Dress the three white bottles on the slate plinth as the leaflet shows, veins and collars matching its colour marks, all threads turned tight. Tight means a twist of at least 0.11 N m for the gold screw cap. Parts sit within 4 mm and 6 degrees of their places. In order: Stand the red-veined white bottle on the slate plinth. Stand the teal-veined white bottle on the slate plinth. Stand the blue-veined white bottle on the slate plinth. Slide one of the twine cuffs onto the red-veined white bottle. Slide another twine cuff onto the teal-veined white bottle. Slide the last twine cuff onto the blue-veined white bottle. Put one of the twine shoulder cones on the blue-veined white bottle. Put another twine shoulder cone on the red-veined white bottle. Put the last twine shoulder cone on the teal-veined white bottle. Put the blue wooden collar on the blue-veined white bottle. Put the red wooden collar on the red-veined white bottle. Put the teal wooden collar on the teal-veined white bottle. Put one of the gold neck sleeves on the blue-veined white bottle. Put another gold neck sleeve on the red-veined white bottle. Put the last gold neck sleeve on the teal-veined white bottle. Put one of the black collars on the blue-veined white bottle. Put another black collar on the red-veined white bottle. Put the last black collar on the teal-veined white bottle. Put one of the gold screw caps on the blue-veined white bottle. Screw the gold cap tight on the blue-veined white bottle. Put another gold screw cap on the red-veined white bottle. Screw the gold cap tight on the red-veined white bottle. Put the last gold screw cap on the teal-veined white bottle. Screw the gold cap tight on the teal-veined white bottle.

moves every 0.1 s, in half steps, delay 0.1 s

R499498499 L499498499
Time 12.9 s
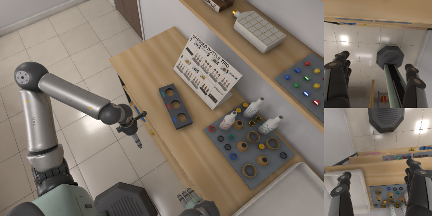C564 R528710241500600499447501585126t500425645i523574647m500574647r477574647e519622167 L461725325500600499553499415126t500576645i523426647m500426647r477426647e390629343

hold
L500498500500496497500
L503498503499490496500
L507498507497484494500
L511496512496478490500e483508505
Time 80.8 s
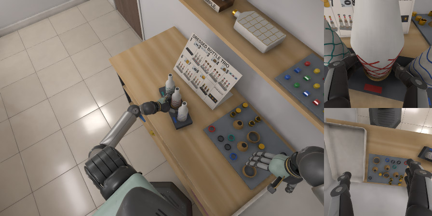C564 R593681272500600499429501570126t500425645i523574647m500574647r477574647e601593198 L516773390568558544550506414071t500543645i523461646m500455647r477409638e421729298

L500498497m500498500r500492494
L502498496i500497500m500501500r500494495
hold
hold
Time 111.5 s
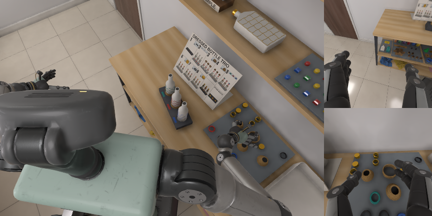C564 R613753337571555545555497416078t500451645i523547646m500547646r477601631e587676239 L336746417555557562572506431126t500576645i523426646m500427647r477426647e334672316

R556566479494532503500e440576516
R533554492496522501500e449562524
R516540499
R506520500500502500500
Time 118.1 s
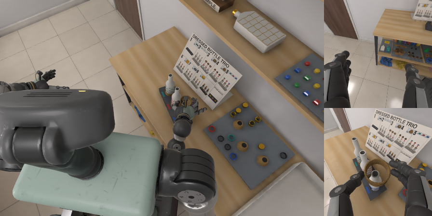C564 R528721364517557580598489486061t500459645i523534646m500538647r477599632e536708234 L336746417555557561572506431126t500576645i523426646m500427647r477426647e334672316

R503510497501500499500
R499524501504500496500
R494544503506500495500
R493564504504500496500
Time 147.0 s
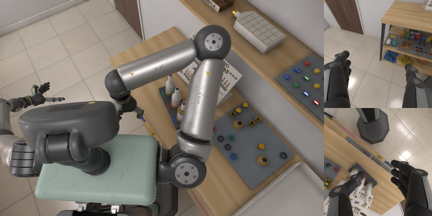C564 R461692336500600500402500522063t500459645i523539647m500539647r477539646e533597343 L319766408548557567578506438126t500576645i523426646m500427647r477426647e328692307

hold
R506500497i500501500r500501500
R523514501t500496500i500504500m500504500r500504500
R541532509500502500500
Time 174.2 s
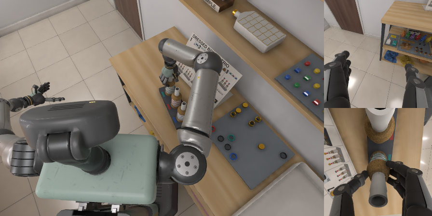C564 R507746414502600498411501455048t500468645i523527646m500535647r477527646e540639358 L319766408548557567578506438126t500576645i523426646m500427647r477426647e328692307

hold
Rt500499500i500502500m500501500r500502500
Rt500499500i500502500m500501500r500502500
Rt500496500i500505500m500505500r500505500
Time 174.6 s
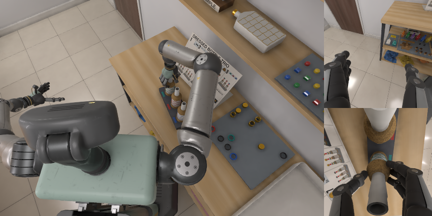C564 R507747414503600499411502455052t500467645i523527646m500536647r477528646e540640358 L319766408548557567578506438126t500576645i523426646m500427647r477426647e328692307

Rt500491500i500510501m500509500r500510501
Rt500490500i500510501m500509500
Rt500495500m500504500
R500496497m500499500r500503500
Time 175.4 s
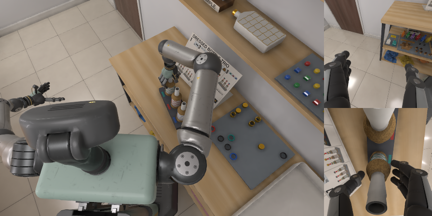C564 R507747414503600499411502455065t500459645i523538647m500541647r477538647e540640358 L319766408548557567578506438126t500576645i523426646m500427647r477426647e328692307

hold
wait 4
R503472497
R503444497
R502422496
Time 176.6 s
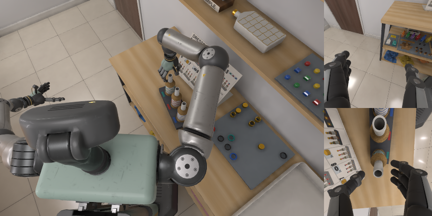C564 R507727414503600499411502454062t500459645i523538647m500538647r477538647e543628355 L319766408548557567578506438126t500576645i523426646m500427647r477426647e328692307

R554462444t500501500i500499500r500499500
R574478423500502503500t500504500i500497500m500497500r500497500
R583492413500502503500t500501500i500499500m500499500r500499500
R583504410499502501500t500505500i500498500m500497500r500498500
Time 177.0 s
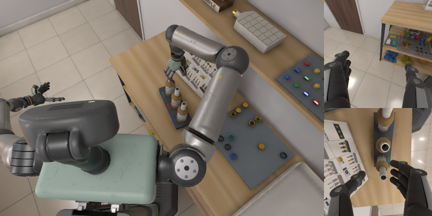C564 R518718403502600499411501455058t500461645i523536647m500537647r477536647e559622346 L319766408548557567578506438126t500576645i523426646m500427647r477426647e328692307

R580512412t500499500i500501500m500499500r500501500
R580516412499502501500t500499500m500500499e578512428
R579522411t500499500m500501500e572514422
R577524412500502500500
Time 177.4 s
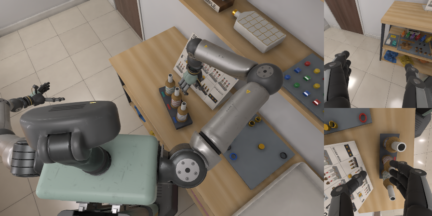C564 R537720384501600499410501457055t500463645i523535647m500535647r477535647e579623329 L319766408548557567578506438126t500576645i523426646m500427647r477426647e328692307

R577526409
R579530408
R577532409499502501500
R574534412
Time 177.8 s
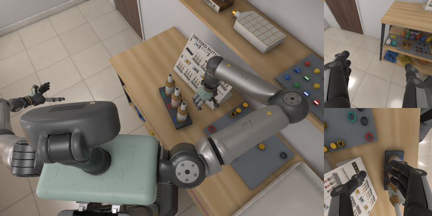C564 R554726365501600499410501457056t500463645i523536647m500536647r477536647e595631309 L320766408548557567578506438126t500576645i523426646m500427647r477426647e328692307

R570538413
R567542413500502500500
R567544410
R569544409e504556387 Le500498503
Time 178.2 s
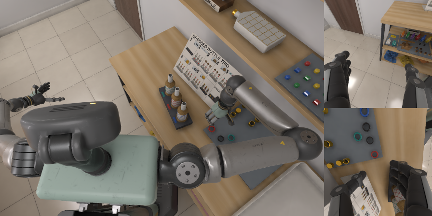C564 R570734347500600499409500459056t500463645i523536647m500536647r477536647e603645285 L320766408548557567578506438126t500576645i523426646m500427647r477426647e328692307

R567546410501502499500e496524396
R572556401e489502395
R574560399500504497500e484492399
R561564406e482494420
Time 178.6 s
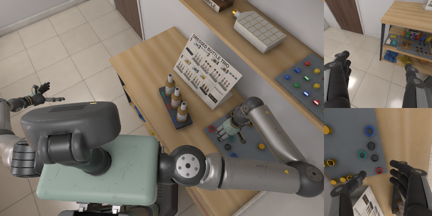C564 R584745328499600499409499459056t500463645i523536646m500536647r477536647e603653261 L320766408548557567578506438126t500576645i523426646m500427647r477426647e328692307

R546570419500502500500e484498440
R533574435500504500500e489500464
R521574452e495502483
R510560472
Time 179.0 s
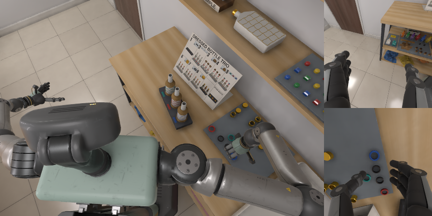C564 R595761311499600499408499462056t500463645i523536646m500536647r477536647e599652247 L320766408548557567578506438126t500576645i523426646m500427647r477426647e328692307

R503542489
R500522497
hold
hold
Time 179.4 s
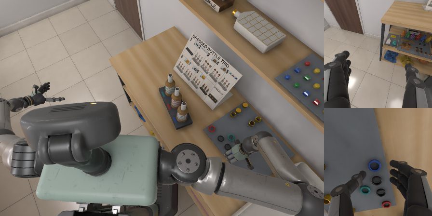C564 R597771307499600499408499462056t500463645i523536647m500536647r477536647e600652249 L320766408548557567578506438126t500576645i523426646m500427647r477426647e328692307

hold
hold
hold
R497500500
hold
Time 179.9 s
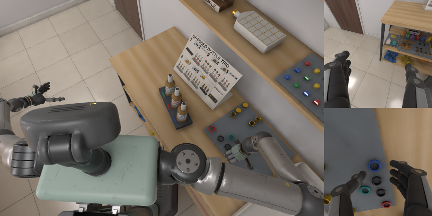C564 R597771307500600499408499462056t500463645i523536646m500536647r477536647e600652249 L320766408548557567578506438126t500576645i523426646m500427647r477426647e328692307

hold
R500498500
hold
R501500499
R511498503
R519500507t500502500i500498500m500498500r500498500
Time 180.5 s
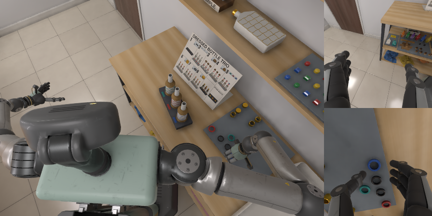C564 R596771308499600499408499462056t500463645i523536646m500536647r477536647e600652249 L320766408548557567578506438126t500576645i523426646m500427647r477426647e328692307

R517514504i500499500m500499500r500499500
R507530499t500505500i500497500m500497500r500497500e510492532
R501538499t500502500r500498500e512488540
R501538499t500503500e509496540
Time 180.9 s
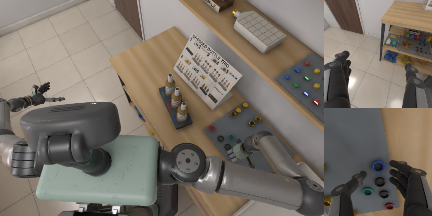C564 R599774309499600499408499462053t500464645i523535647m500535647r477535647e601652254 L320766408548557567578506438126t500576645i523426646m500427647r477426647e328692307

R500530497t500501500r500499500e507498529
R502520496t500505500i500496500m500496500r500496500e504498523
R500510497t500505500i500495500m500495500r500495500
Rt500505500i500495500m500495500r500495500
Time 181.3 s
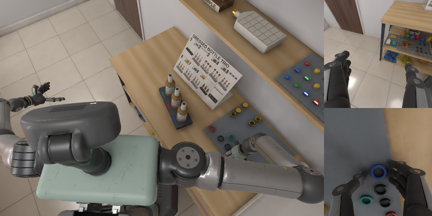C564 R599781309499600499408499462049t500467645i523533647m500533647r477533647e603651261 L320766408548557567578506438126t500576645i523426646m500427647r477426647e328692307

Rt500505500i500495500m500495500r500495500
Rt500505500i500495500m500495500r500495500
Rm500495500r500495500
Ri500499500m500498500r500499500
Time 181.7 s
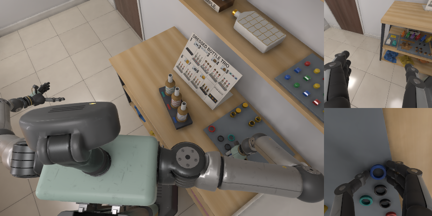C564 R599781309499600500408499462040t500471645i523527647m500529647r477527647e603651261 L320766408548557567578506438126t500576645i523426646m500427647r477426647e328692307

Rt500506498i500499499m500497499r500499499
Rt500507498i500498499m500496499r500499499
Rm500495499
Rt500507498i500497500m500493499r500497500
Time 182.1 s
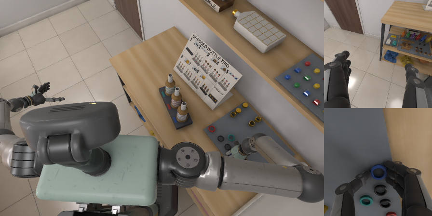C564 R599781309499600500408499462038t500473645i523524646m500529647r477525646e603651261 L320766408548557567578506438126t500576645i523426646m500427647r477426647e328692307

Ri500498500
hold
hold
R500474500
R499448501
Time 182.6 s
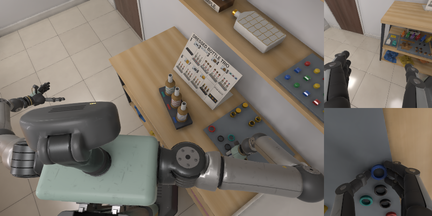C564 R599781309499600499408499462037t500474644i523522646m500529647r477522646e603651261 L320766408548557567578506438126t500576645i523426646m500427647r477426647e328692307

R491432511
R480428526t500506499i500499500m500491498
R464424553500502500500
R451424574
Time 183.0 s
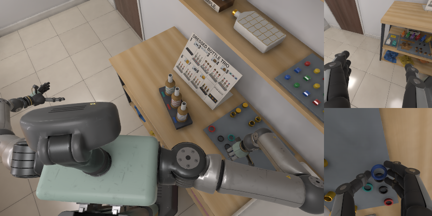C564 R597768312499600500408499462037t500475644i523522646m500529647r477522646e601649254 L320766408548557567578506438126t500576645i523426646m500427647r477426647e328692307

R443426580
R439428579
R436428579
R435430577t500505499
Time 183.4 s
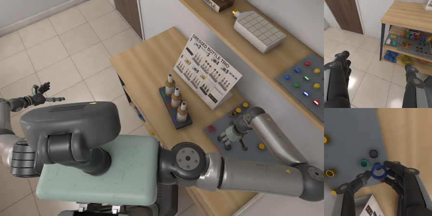C564 R585752328500600500407500463037t500475645i523521646m500529647r477522646e603649263 L320766408548557567578506438126t500576645i523426646m500427647r477426647e328692307

R435434569500498503500m500492499
R438440563t500504499
R446450554e494488575 Le501502501
R458462537i500501500e492480560
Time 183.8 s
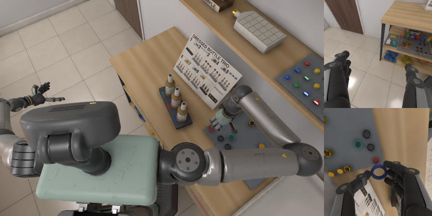C564 R571737344499600500407499462037t500475645i523521646m500529647r477522646e604650280 L320766408548557567578506438126t500576645i523426646m500427647r477426647e328692307

R466466531m500493498e491472551 Le504498507
R467470526t500503499r500501500e490468546
R467470526e489474548
R451456538t500504499m500492498e481456563 Le497498500
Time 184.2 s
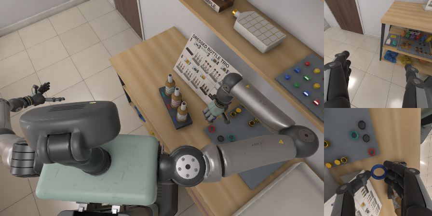C564 R563730351499600500407499462037t500475645i523522646m500529647r477522646e602644291 L320766408548557567578506438126t500576645i523426646m500427647r477426647e329692307

R428442551t500506499i500499500m500491499r500499500e467432586
R418432555t500507499e454418589
R411432550e444408582
R407438540m500492498e442422573
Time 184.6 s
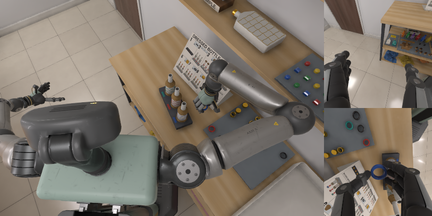C564 R549718361500600500407500462037t500474645i523522646m500529647r477522646e596631307 L320766408548557567578506438126t500576645i523426646m500427647r477426647e328692307

R411448526500500503500t500504499m500493498e443440562
R423470513t500503499i500501500r500501500e449452548
R440494502t500502499m500494498e461472537
R466516495i500502501m500494499r500502501e477494526
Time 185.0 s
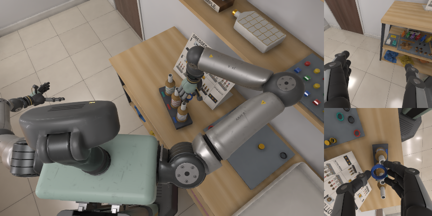C564 R529707368499600500407499462037t500475645i523521646m500529647r477521646e583616321 L319766408548557567578506438126t500576645i523426646m500427647r477426647e328692307

R486530496r500501500e490510519
R500526497t500505499i500500501m500493499
Rt500506499i500499500m500492499r500499500
Rr500499500
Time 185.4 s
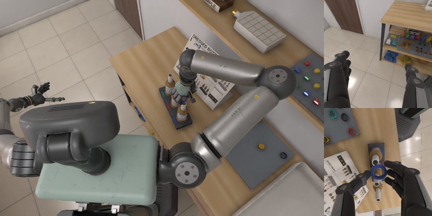C564 R524712368499600499407499462037t500474645i523523647m500529647r477523646e580617324 L319766408548557567578506438126t500576645i523426646m500427647r477426647e328692307

Rm500493499
Rt500504499m500494499
Rt500503500i500501500r500501500
Rt500502500m500494499
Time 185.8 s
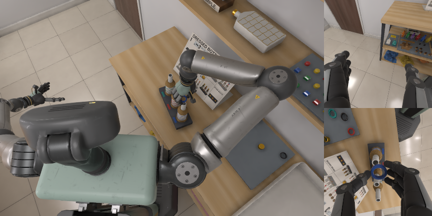C564 R524712368499600500407499462037t500474645i523522646m500529647r477522646e581617324 L319766408548557567578506438126t500576645i523426646m500427647r477426647e328692307

R506500497m500495499
Rt500502499i500501500r500501500
Rr500501500
Rt500502499
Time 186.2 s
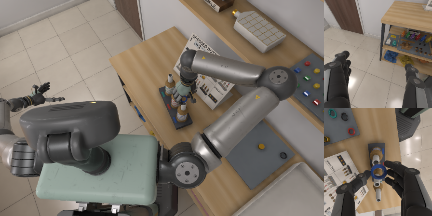C564 R524712368499600500407499462038t500473646i523523647m500529647r477523646e581617324 L319766408548557567578506438126t500576645i523426646m500427647r477426647e328692307

hold
R503506497t500505499i500499500m500494499r500499500
R507524496t500506498i500498499m500493498
R511540498503500500500t500507498
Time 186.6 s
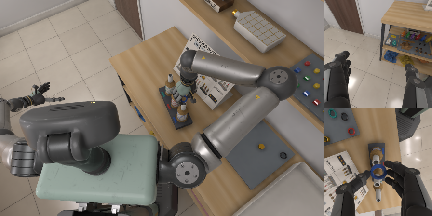C564 R524713368499600500407499462038t500473645i523523647m500529647r477524646e581617324 L319766408548557567578506438126t500576645i523426646m500427647r477426647e328692307

R513544499504500502500t500506499r500499500
R511542498503500503500t500505499
R506534497
R503528497
